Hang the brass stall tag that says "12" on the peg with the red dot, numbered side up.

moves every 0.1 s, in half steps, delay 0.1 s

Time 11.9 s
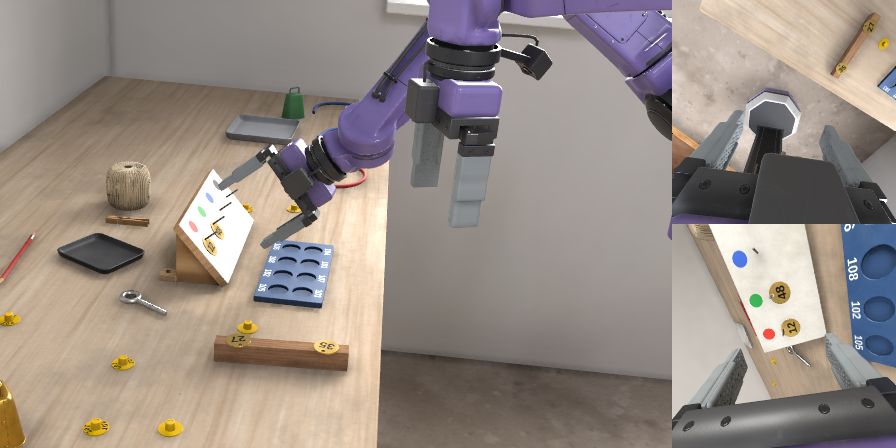C524 R475622536423564506562577483094e570527550 L531579448500600500474500597094e609516417

R534446498e542452495
hold
R506490501
hold
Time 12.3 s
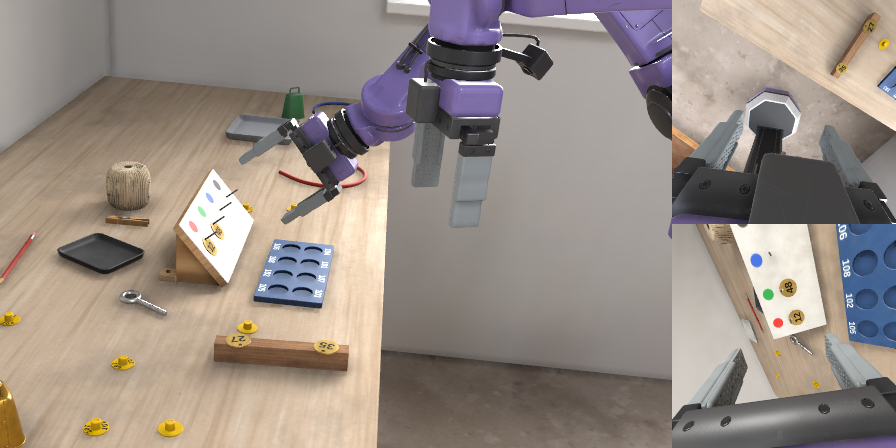C524 R481614536423564506562576483094e578517550 L531579448500600500474500597094e609515417

hold
hold
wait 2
R500498498
hold
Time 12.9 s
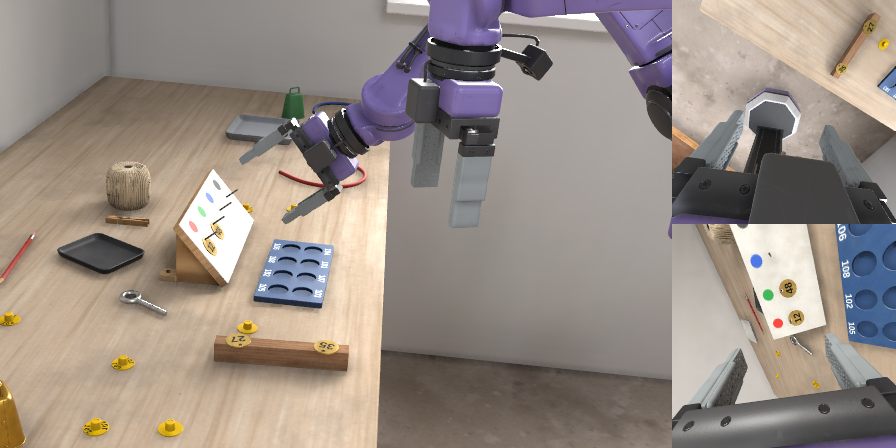C524 R481614536423564506562576483094e578517550 L531579448500600500474500597094e609515417

hold
hold
hold
hold
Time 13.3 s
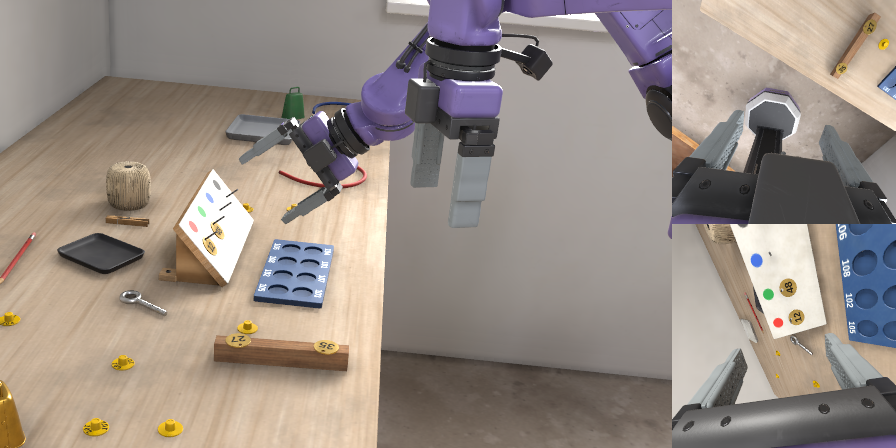C524 R481614536423564506562576483094e578517549 L531579448500600500474500597094e609515417

hold
hold
hold
hold
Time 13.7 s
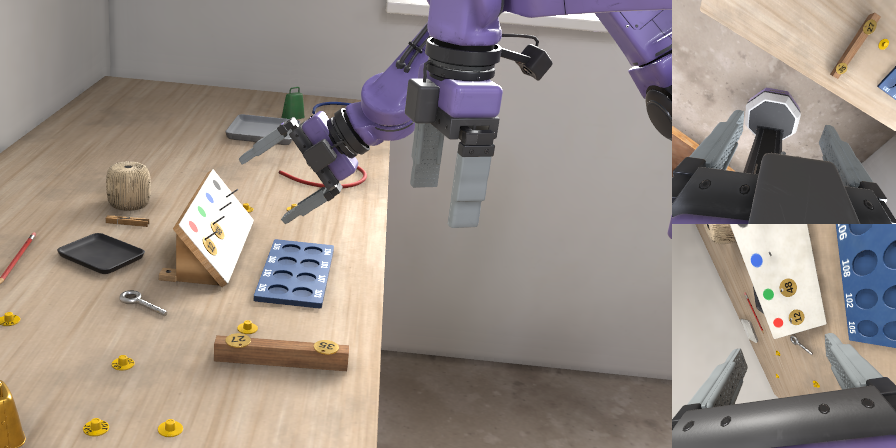C524 R481614536423564506562576483094e578517549 L531579448500600500474500597094e609515417

done
